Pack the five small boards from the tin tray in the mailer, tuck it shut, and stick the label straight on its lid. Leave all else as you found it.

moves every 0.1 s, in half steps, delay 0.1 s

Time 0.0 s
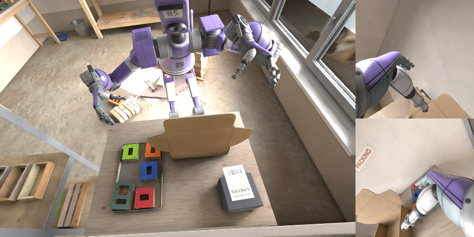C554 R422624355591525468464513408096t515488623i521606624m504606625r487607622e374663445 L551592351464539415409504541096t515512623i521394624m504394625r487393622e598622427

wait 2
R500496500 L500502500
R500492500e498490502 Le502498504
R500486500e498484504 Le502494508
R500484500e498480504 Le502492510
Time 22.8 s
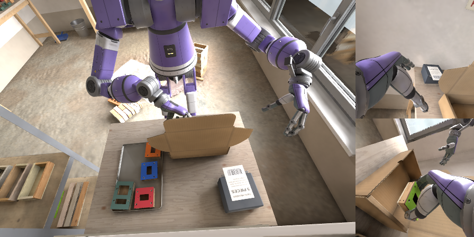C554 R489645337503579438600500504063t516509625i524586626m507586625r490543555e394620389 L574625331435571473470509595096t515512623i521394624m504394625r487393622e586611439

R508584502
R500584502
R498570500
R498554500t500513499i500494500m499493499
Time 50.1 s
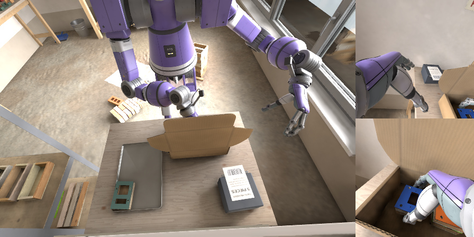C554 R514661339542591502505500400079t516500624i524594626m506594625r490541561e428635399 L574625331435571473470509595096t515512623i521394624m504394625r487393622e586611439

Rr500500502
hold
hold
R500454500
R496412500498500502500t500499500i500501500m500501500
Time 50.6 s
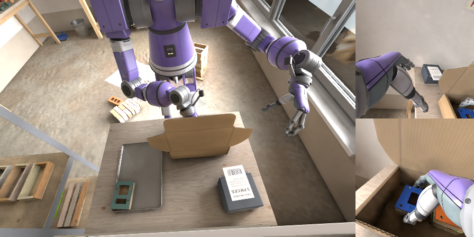C554 R514661339542591502505500400079t515500624i524594626m506594625r490540566e428635399 L574625331435571473470509595096t515512623i521394624m504394625r487393622e586611439

R474410501494492506500
R446436500489484512500e451484470
R422466501485478515500e419482479
R410488500481474519500
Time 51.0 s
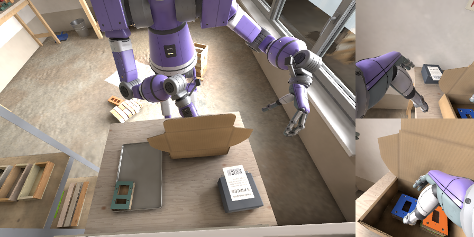C554 R508645339539592500510496401081t515499624i524595626m506595625r490540566e425633394 L574625331435571473470509595096t515512623i521394624m504394625r487393622e586611439

R406500502481472519500
R406500502481470519500
R406500502481470519500
R408500500481472519500
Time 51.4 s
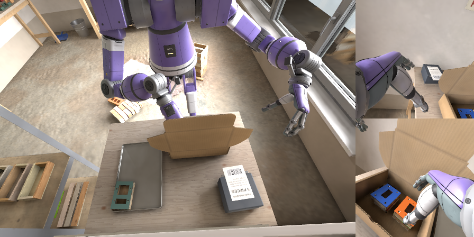C554 R489643339526596493531485406081t515499624i524595626m506595625r490540566e403627394 L574625331435571473470509595096t515512623i521394624m504394625r487393622e586611439

R408500500481474519500e395440516
R406502502481474519500
R408502502483472519500
R408502498483472519500
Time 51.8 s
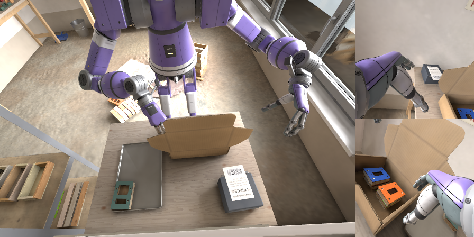C554 R471643338516598485549479415081t515499624i524595626m506595625r490540566e381615398 L574625331435571473470509595096t515512623i521394624m504394625r487393622e586611439

R416502490481474519500
R421504483481472519500
R431506471481472519500
R438508459481472519500
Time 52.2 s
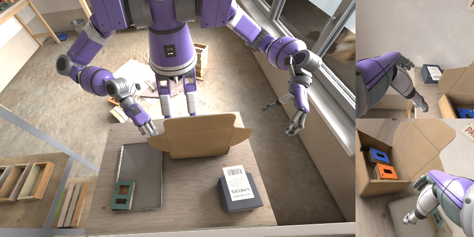C554 R450644336506596472570477433081t515499624i524595626m506595625r490540566e365599403 L574625331435571473470509595096t515512623i521394624m504394625r487393622e586611439

R448512448481472519500
R455514436481472519500
R463514424481472519500
R471514419481474519500
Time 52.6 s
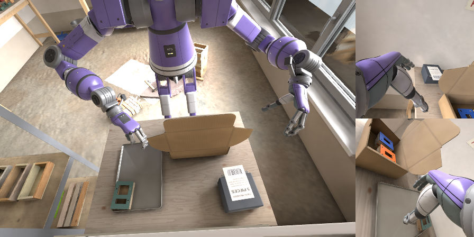C554 R438646325499591459585479452081t515499624i524595626m506595625r490540566e362590401 L574625331435571473470509595096t515512623i521394624m504394625r487393622e586611439

R476516415481472521500
R476518413481472521500
R474516411479472519500
R474518413479472519500
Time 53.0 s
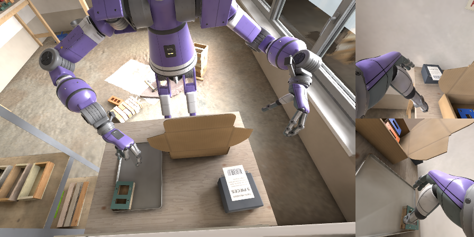C554 R433649309496586448594486470081t515499624i524595626m506595625r490540566e365587390 L574625331435571473470509595096t515512623i521394624m504394625r487393622e586611439

R474516413479472519500
R475516419481472519500
R486510449489482512500
hold
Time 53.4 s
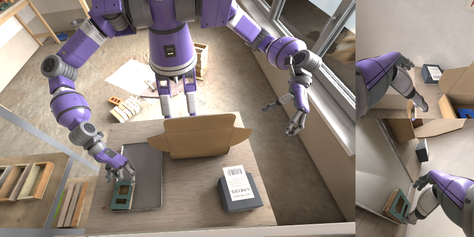C554 R427652288497576435600498493081t515499624i524595626m506595625r490540566e373590380 L574625331435571473470509595096t515512623i521394624m504394625r487393622e586611439

R500500500498500502500
hold
hold
R499532488
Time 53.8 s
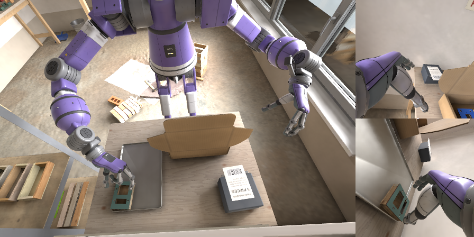C554 R426652286497574433600500496081t515499624i524595626m506595625r490540566e374591379 L574625331435571473470509595096t515512623i521394624m504394625r487393622e586611439

R499562476
R499570476
R499556478
R499532488
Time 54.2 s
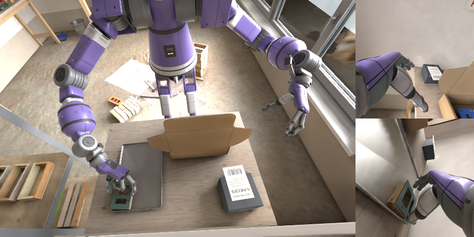C554 R426662282498574433600500496081t515499624i524595626m506595625r490540566e381598377 L574625331435571473470509595096t515512623i521394624m504394625r487393622e586611439

hold
R500500500500500500500
Rt500503500i500498500m500497500
Rt500508500i500492500m500492500
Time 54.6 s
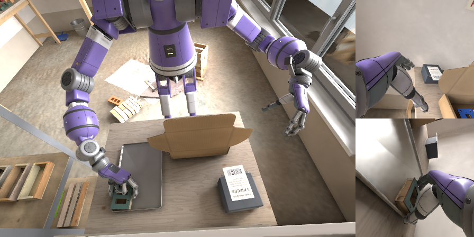C554 R426667280498574433600500497081t515499624i524595626m506595625r490540566e384601376 L574625331435571473470509595096t515512623i521394624m504394625r487393622e586611439

Rt500502500i499500500m500499500
Rt501508500i500497500m500497500r500500499
Rt501515500i499493500m500493499r500500497
Rt501519499i500490500m500490499
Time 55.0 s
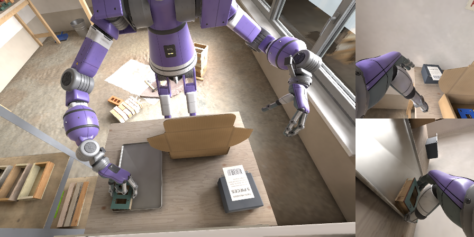C554 R426667280498574433600500496071t515505624i524590626m506591625r490540565e384601376 L574625331435571473470509595096t515512623i521394624m504394625r487393622e586611439

R500494500r500500497
R500472498t501518499i500490500m500490499r500500497e484478497
R500448498e474464497
R498436500r500501497e470458501
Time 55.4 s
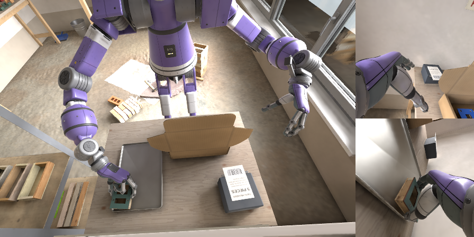C554 R426663280497574433600500496067t515507624i524589625m507589625r490540561e383600376 L574625331435571473470509595096t515512623i521394624m504394625r487393622e586611439

R500438502r500501497
R500462502
Ri499491500r500501498
hold
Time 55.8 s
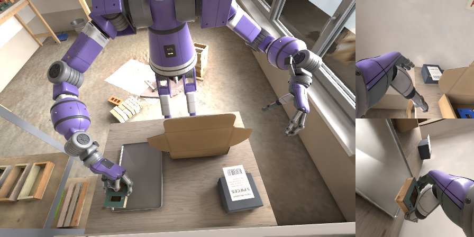C554 R426653280497574433600500496067t515507624i524589625m507589625r490541558e378592376 L574625331435571473470509595096t515512623i521394624m504394625r487393622e586611439

hold
R510492540500498500500r500501499
R522484583
R526482603
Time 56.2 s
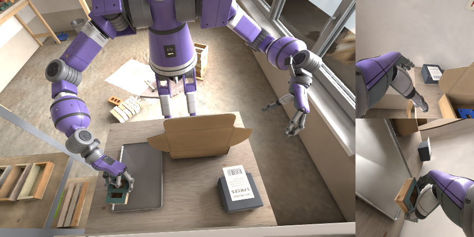C554 R427652286498574433600500497067t515507624i524589625m507589625r490542556e376591377 L574625331435571473470509595096t515512623i521394624m504394625r487393622e586611439

R528482603500498498500
R528482601
R528484603500498500500
R528482601500498500500
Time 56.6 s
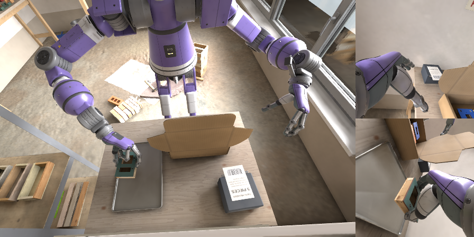C554 R433648307499574433600500498067t515507624i524589625m507589625r490543556e365584388 L574625331435571473470509595096t515512623i521394624m504394625r487393622e586611439

R530484601
R540484596502498500500
R554486588500496500500
R573486569
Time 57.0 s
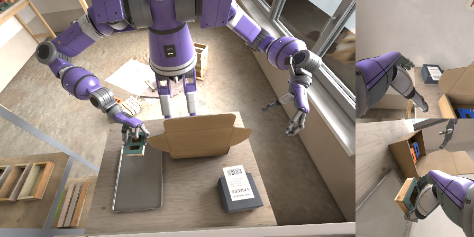C554 R440645328499574433600500500067t515507624i524589625m507589625r490543556e360584399 L574625331435571473470509595096t515512623i521394624m504394625r487393622e586611439

R588490554
R599494532500498500500
R601498514e562574451
R608498505500498500500
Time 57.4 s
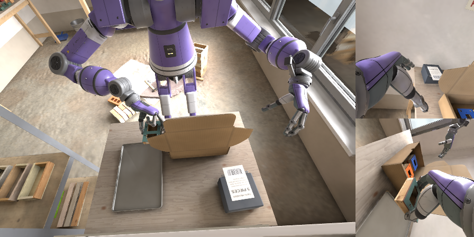C554 R459643338500574433600500501067t515507624i524589625m507589625r490543556e365595398 L574625331435571473470509595096t515512623i521394624m504394625r487393622e586611439

R608498499500498498500
R606500499
R604500500500496500500
R606498501
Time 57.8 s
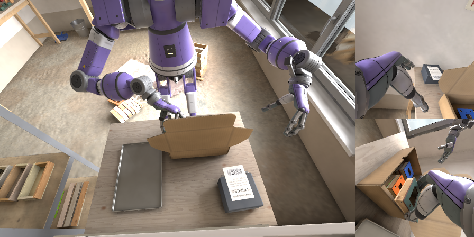C554 R479643338501574433600500502067t515507624i524589625m507589625r490543556e383610387 L574625331435571473470509595096t515512623i521394624m504394625r487393622e586611439

R606498499500498500500
R606500499
R602504500500498500500
R580526501
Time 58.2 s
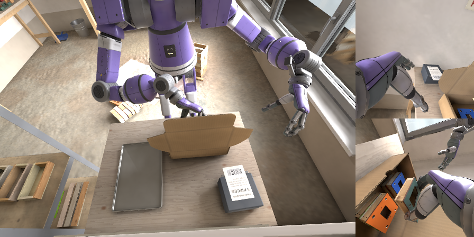C554 R504643338502574433600500503067t515507624i524589625m507589625r490543556e405619379 L574625331435571473470509595096t515512623i521394624m504394625r487393622e586611439

R556548500
R528556501500498498500
R508550500t500513499i500493500m499493499
R498530500t500504500i500498500m500498500
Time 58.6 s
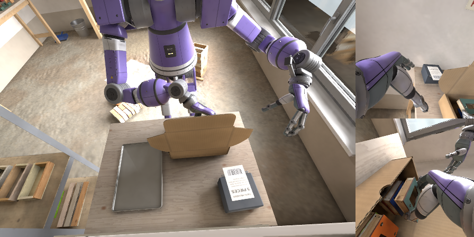C554 R515652338503574433600500504067t515507624i524589625m507589625r490543556e417624380 L574625331435571473470509595096t515512623i521394624m504394625r487393622e586611439

Rt500499500i500501500m500501500
Rt500499500i500502500m500502500
Rt500499500i500502500m500502500
Rt500498500i500502500m500502500
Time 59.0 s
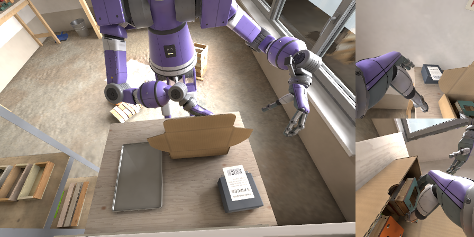C554 R514655338503574433600500505071t515504624i524590625m507591625r490543556e417625381 L574625331435571473470509595096t515512623i521394624m504394625r487393622e586611439

Rt500495500i500504500m500504500r500499501
Ri500503500m500503500r500499505
Rr500499505
Rr500499506
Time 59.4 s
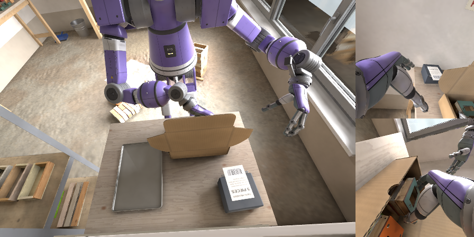C554 R514655338503574433600500505079t515500624i524594625m507594625r490542559e417625381 L574625331435571473470509595096t515512623i521394624m504394625r487393622e586611439

Rr500499505
Rr500499504
hold
Rr500500501
Rr500500501
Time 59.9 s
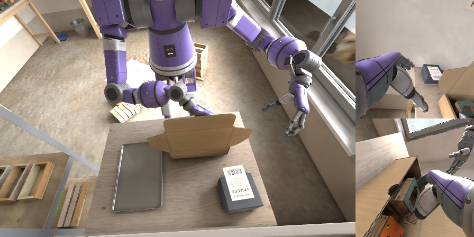C554 R514655338503574433600500505080t515499624i524594625m507594625r490540565e417625381 L574625331435571473470509595096t515512623i521394624m504394625r487393622e586611439

R500492500
R498456500502502496500
R492418498504504492500e491478474
R484412497511506482500
R478428497515508475500
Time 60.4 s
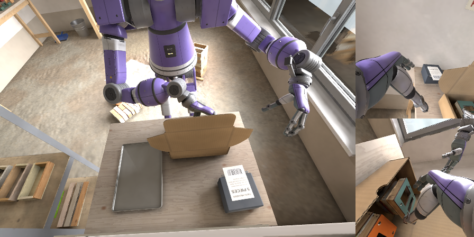C554 R514649338504575434600498504080t515499624i524594625m507594625r490540566e416623379 L574625331435571473470509595096t515512623i521394624m504394625r487393622e586611439

R474444497519512469500
R472450495519512469500
R472452495519512467500
R474454495517510469500
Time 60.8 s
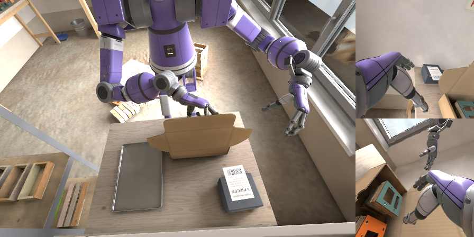C554 R509633338516581443597476494080t515499624i524594625m507594625r490540566e409621379 L574625331435571473470509595096t515512623i521394624m504394625r487393622e586611439

R474452497517510469500
R474452497519512469500
R474454497519512469500
R474454497517512467500
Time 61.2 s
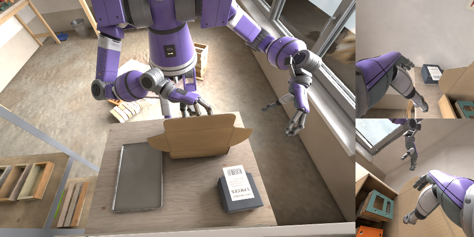C554 R504623337531582453588457482080t515499624i524594625m507594625r490540566e402621383 L574625331435571473470509595096t515512623i521394624m504394625r487393622e586611439

R472454497517512467500
R472456497517510469500
R474454495517510469500
R476458495517510471500
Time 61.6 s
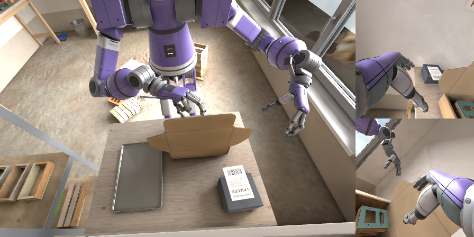C554 R499613337547579461574441469080t515499624i524594625m507594625r490540566e396621388 L574625331435571473470509595096t515512623i521394624m504394625r487393622e586611439

R484474499511508482500
hold
hold
R502500498500500500500
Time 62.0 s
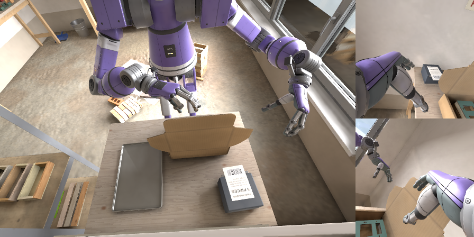C554 R496607337555575464563434460080t515499624i524594625m507594625r490540566e394622392 L574625331435571473470509595096t515512623i521394624m504394625r487393622e586611439

hold
R500500500t517510502i501509498m500504500r500500501
Rt544533496i502525491m499516500r500500518
Rt555559479i502536483m499538493r497523546
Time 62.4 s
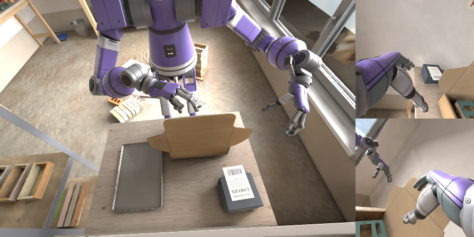C554 R496607336555575464563434460080t519501625i524596625m507595625r490540566e395622392 L574625331435571473470509595096t515512623i521394624m504394625r487393622e586611439

Rt537576460i502533480m498545484r494574547
Rt502572454i501523482m498538479r493600512
Rt484547469i501513488r496578485
Rt483523484i500507493m500510491
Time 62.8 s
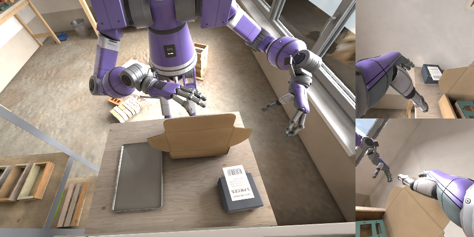C554 R496607337555575464563434460045t575580589i526636604m505644611r484608620e395622392 L574625331435571473470509595096t515512623i521394624m504394625r487393622e586611439

Rt491508496r500510491
R500502494t494503500r500504496
R502506462
R503510430t498501500m500500499
